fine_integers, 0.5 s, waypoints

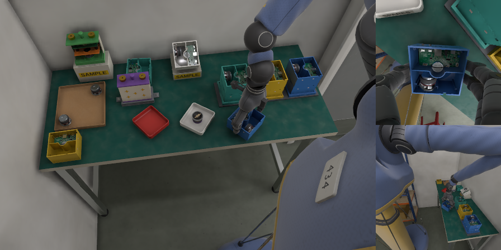R 252 -501 53, 0 0 -100, -43 -90 0, 95, tips 0 -61 176, 15 56 178, -15 56 178. Base. Camera 286 126 980, 15 -50 -85, -96 -27 -1
25160,-50092,5331,30612,-6994,53,9471,0,-6096,17645,1517,5617,17800,-1517,5632,17811,0,0,0

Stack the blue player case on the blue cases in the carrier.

21631,-55176,13626,28056,-14182,100,7977,0,-4484,17651,1517,4452,17729,-1517,4463,17735,2,1,1
